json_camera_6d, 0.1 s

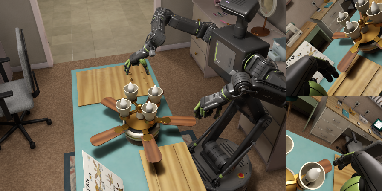R -31 -121 1533, 3 78 63, -100 -4 9, 95, tips 15 -8 124, 24 102 125, 7 101 125, -10 41 64, -22 40 58. L 273 87 1232, 3 77 63, 99 8 -15, 48, tips 15 -15 124, 24 -78 125, 6 -79 126, -9 -40 66, -22 -39 60. Base. Camera 1220, -4 -78 -63
{"right": {"position": [-0.031, -0.121, 1.533], "rotation": [-0.094, 0.627, -0.774, -0.995, -0.036, 0.091], "gripper": 0.095, "thumb": [0.015, -0.008, 0.124], "index": [0.024, 0.102, 0.125], "middle": [0.007, 0.101, 0.125], "ring": [-0.010, 0.041, 0.064], "little": [-0.022, 0.040, 0.058]}, "left": {"position": [0.273, 0.087, 1.232], "rotation": [0.169, -0.628, 0.760, 0.985, 0.082, -0.152], "gripper": 0.048, "thumb": [0.015, -0.015, 0.124], "index": [0.024, -0.078, 0.125], "middle": [0.006, -0.079, 0.126], "ring": [-0.009, -0.040, 0.066], "little": [-0.022, -0.039, 0.060]}, "base": [0.000, 0.000, 0.000]}

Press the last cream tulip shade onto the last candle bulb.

{"right": {"position": [-0.010, -0.140, 1.538], "rotation": [-0.094, 0.629, -0.772, -0.995, -0.033, 0.094], "gripper": 0.095, "thumb": [0.015, -0.008, 0.124], "index": [0.024, 0.102, 0.125], "middle": [0.006, 0.102, 0.125], "ring": [-0.010, 0.040, 0.065], "little": [-0.021, 0.040, 0.059]}, "left": {"position": [0.273, 0.087, 1.232], "rotation": [0.169, -0.627, 0.760, 0.985, 0.081, -0.152], "gripper": 0.049, "thumb": [0.015, -0.014, 0.124], "index": [0.024, -0.078, 0.125], "middle": [0.006, -0.079, 0.126], "ring": [-0.009, -0.040, 0.066], "little": [-0.021, -0.039, 0.059]}, "base": [0.000, 0.000, 0.000]}
